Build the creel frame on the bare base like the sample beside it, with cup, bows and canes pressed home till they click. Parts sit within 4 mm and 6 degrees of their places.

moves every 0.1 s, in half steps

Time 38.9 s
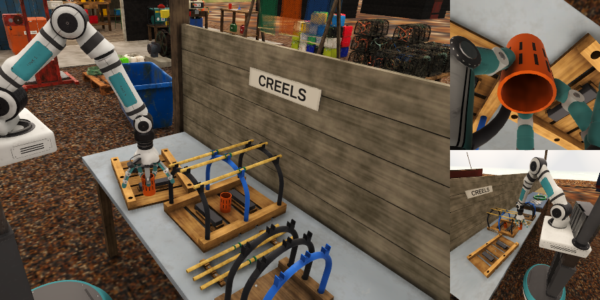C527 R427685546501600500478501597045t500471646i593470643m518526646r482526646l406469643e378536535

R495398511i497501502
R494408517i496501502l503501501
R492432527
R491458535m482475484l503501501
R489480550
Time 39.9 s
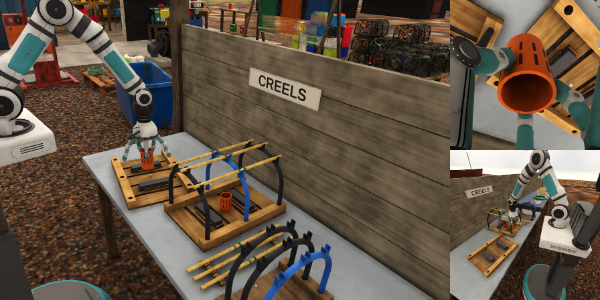C527 R422672572500600499478501597045t500471646i590471645m518526646r482526646l411471645e364528544

R482550584
R480554588
R480558588
R481558586
R482558584
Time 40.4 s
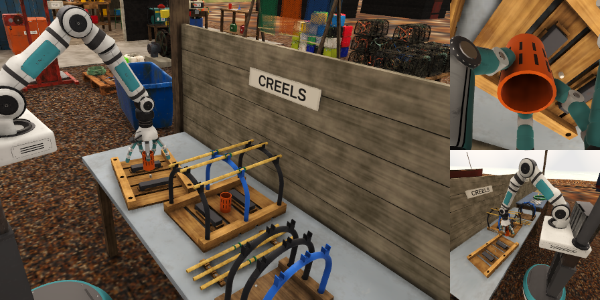C527 R417688597500600499478501597045t500471646i590471645m518526646r482526646l411471645e370540561

R482558584
R479560585
R479560585
R482560584t500529482m483474483r518477485
R483558582
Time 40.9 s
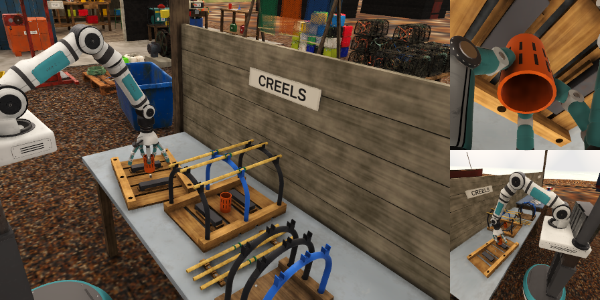C527 R412705621500600499478501597045t500471646i590471645m519526646r482526646l411471645e372557578

R485558579
R486556570
R489546550
R494534528
R497516512
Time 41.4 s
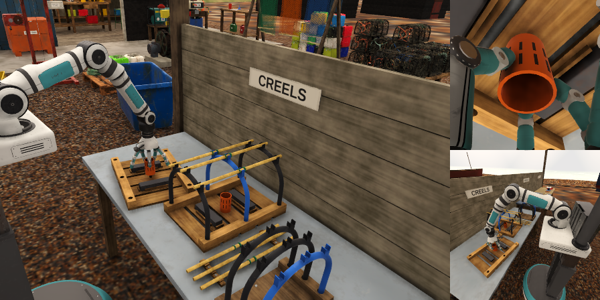C527 R409719636500600499478501597045t500471646i590471645m519526646r482526646l411471645e370573589

hold
hold
hold
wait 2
R502498496
hold
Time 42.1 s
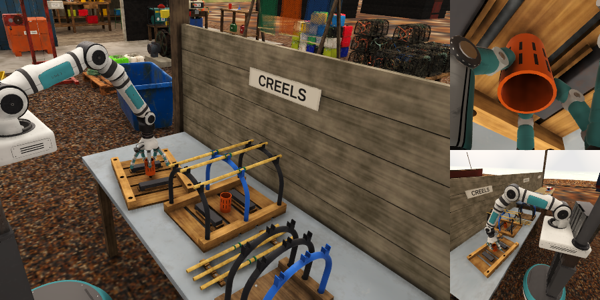C527 R409719636500600499478501597045t500471646i590471645m519526646r482526646l411471645e370574589

R502498496
hold
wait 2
R500500496504502502500
R500502496507502503500
R500506496505500502500t500529483m481475482
